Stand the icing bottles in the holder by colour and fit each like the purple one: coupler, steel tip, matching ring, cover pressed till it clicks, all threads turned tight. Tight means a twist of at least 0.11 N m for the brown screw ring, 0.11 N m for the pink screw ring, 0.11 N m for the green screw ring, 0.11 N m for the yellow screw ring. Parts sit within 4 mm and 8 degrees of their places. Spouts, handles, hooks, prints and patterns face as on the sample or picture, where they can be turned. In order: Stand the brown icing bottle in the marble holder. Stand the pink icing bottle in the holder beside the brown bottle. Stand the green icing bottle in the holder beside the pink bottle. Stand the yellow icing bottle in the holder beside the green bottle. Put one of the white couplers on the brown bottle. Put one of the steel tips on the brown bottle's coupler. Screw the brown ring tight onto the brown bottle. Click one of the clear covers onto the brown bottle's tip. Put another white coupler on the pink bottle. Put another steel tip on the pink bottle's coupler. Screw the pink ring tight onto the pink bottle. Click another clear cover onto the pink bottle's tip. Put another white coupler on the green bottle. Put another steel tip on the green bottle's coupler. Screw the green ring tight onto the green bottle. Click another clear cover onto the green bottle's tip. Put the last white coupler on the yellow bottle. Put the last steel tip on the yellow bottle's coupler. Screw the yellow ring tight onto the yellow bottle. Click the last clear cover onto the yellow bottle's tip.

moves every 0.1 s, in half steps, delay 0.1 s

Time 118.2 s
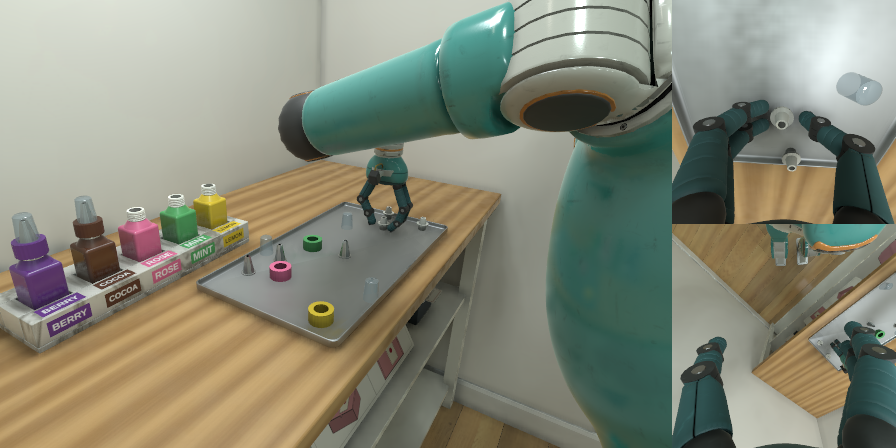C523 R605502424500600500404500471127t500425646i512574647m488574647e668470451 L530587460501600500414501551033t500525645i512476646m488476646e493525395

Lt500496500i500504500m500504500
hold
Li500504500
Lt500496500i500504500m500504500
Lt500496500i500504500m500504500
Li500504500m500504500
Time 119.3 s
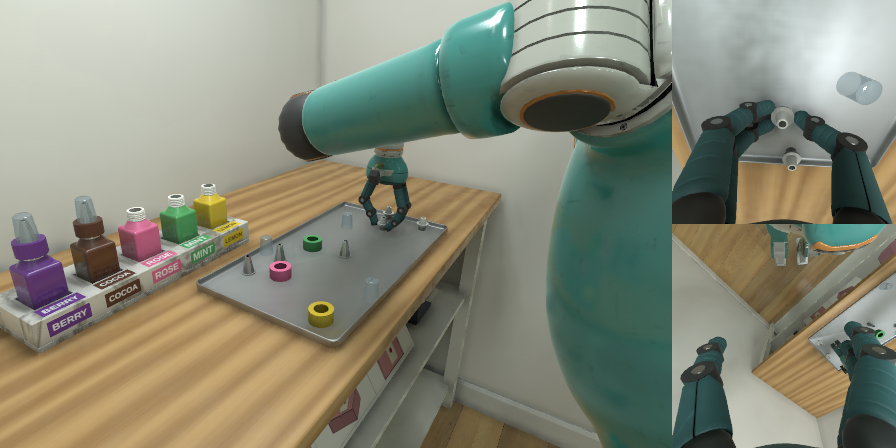C523 R605502424500600500404500471127t500425646i512574647m488574647e668470451 L530587460501600500414501551020t500519645i512482646m488482646e493525395

L495476498m500504499
L481462490i500504499
L459460478
L436462468
L420464460
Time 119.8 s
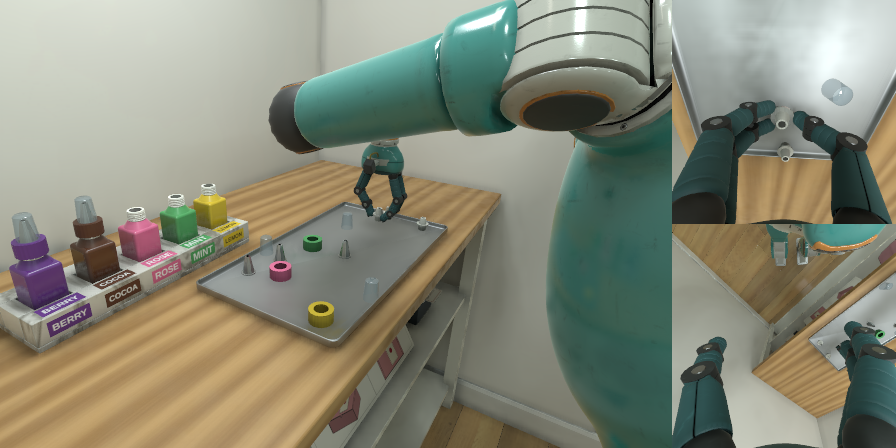C523 R605502424500600500404500471127t500425646i512574647m488574647e668470451 L524579457500600500414500551018t500518645i512483646m488483646e486520390

L414468457
L411468456
L410472454
L409472455
L409474455
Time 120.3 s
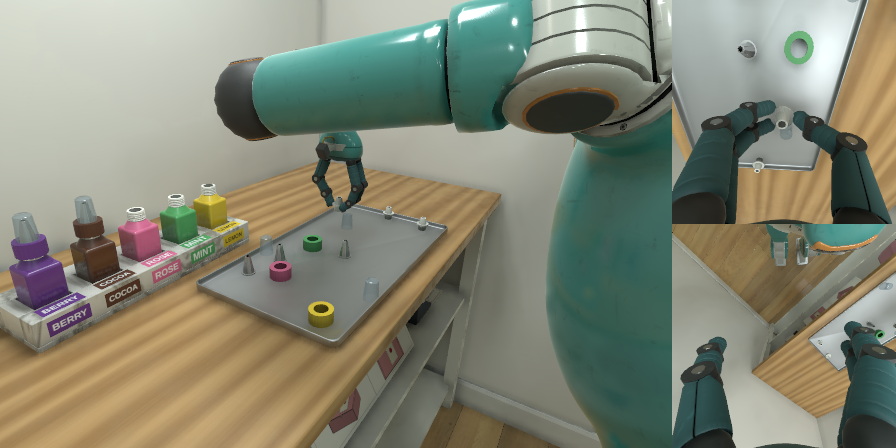C523 R605502424500600500404500471127t500425646i512574647m488574647e668470452 L500570445501600500414501551018t500518645i512483646m488483646e473513373

L409474455498500501500
L410476454
L409478455
L409478455
L409478455
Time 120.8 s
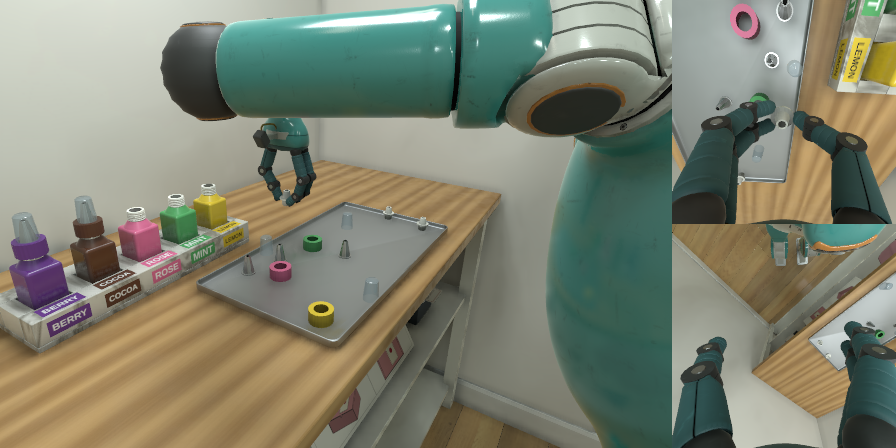C523 R605502424500600500404500471127t500425646i512574647m488574647e668470452 L475564433501600500414501551018t500518645i512483646m488483646e467504357

L410478454
L410480453
L410480454
L409480455
L408480454
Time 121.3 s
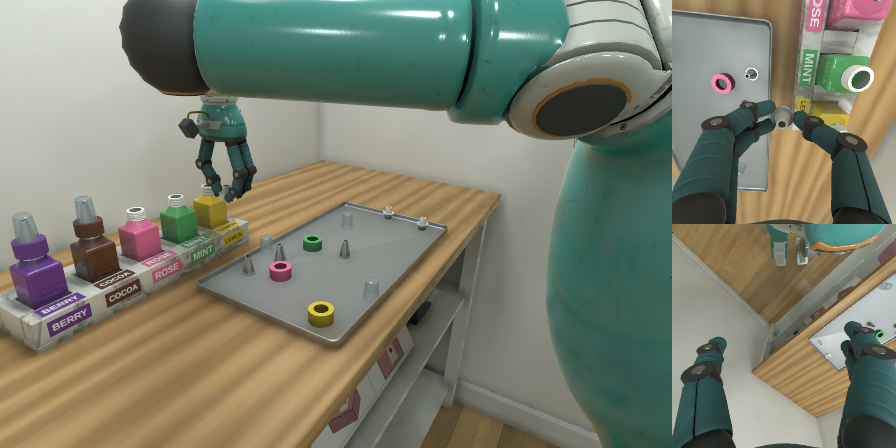C523 R605502424500600500404500471127t500425646i512574647m488574647e668470452 L450558421501600500414501551018t500518645i512483646m488483646e465498347

L410480453
L414480457
L423484461
L439488469
L458492479
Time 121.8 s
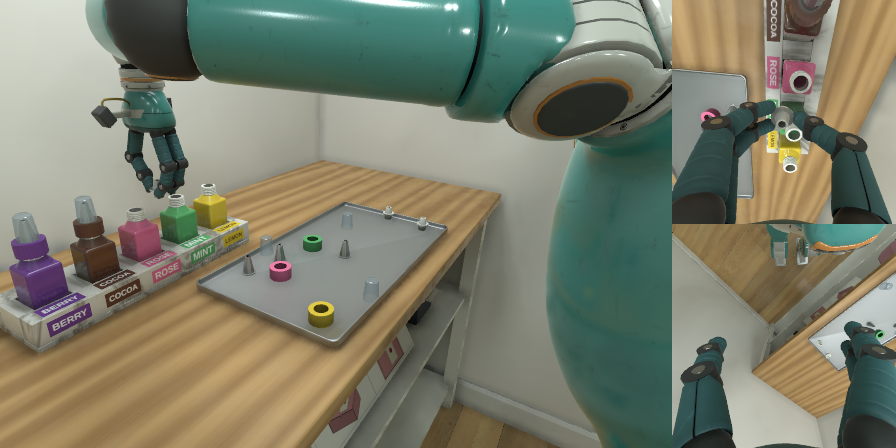C523 R605502424500600500404500471127t500425646i512574647m488574647e668470451 L427553409501600500414501551018t500518645i512483646m488483646e465496345

L474500489
L488510495
L497512499
hold
hold
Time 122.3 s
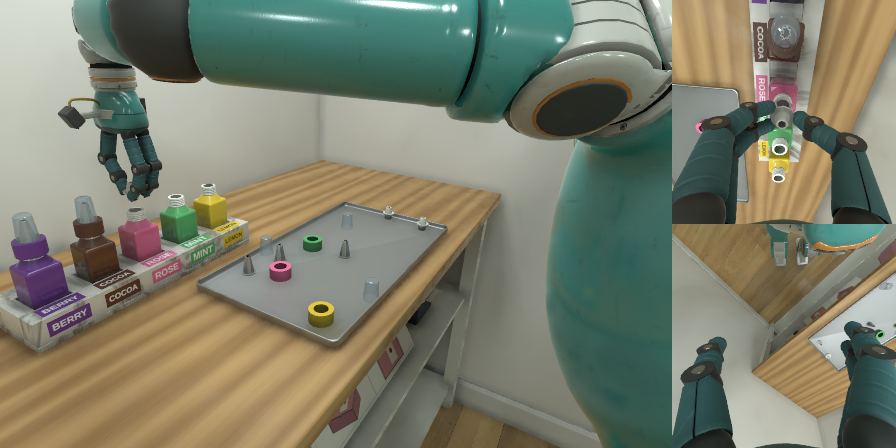C523 R605502424500600500404500471127t500425646i512574647m488574647e668470451 L422554407500600500414500551018t500518645i512483646m488483646e465497346

hold
L500504500
L499508498
L501510497
L500510500
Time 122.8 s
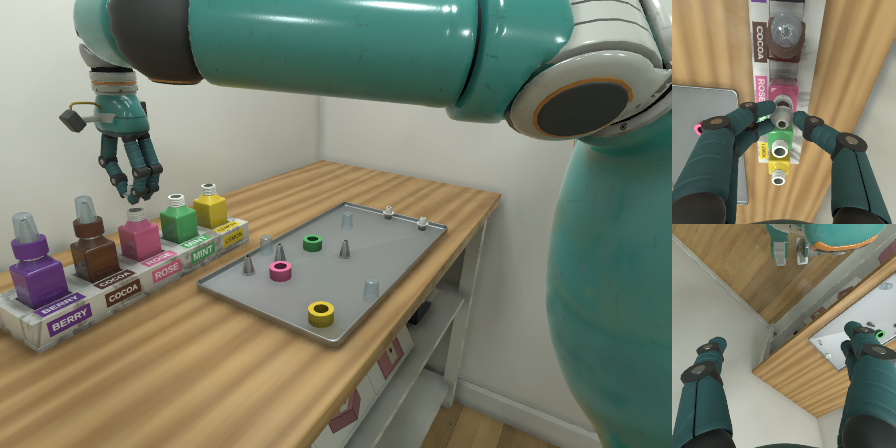C523 R605502424500600500404500471127t500425646i512574647m488574647e668470451 L422555407500600500414500551018t500518645i512483646m488483646e465497345

L500512500
L500512500
L500512500
L500512500
L500512500
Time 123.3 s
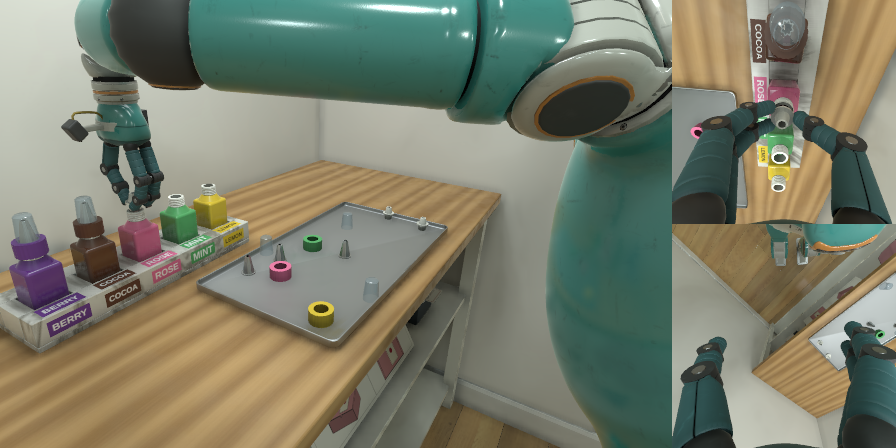C523 R605502424500600500404500471127t500425646i512574647m488574647e668470451 L422559407500600500414500551018t500518645i512483646m488483646e465498346

L500510500
L500510500
L500512500
L500512500
hold
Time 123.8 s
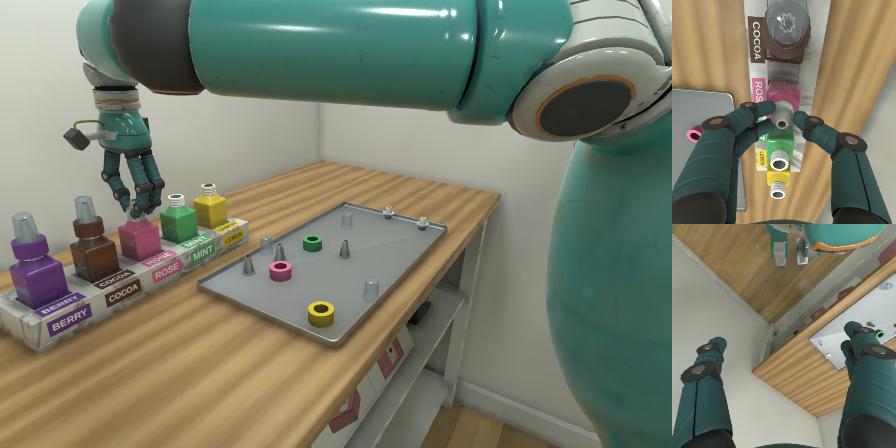C523 R605502424500600500404500471127t500425646i512574647m488574647e668470451 L422561407500600500414500551018t500518645i512483646m488483646e465499346

L500500500
hold
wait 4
Lt500498500i500502500m500502500
Lt500500499i500501500m500501500
Lt500502500i500498500m500498500
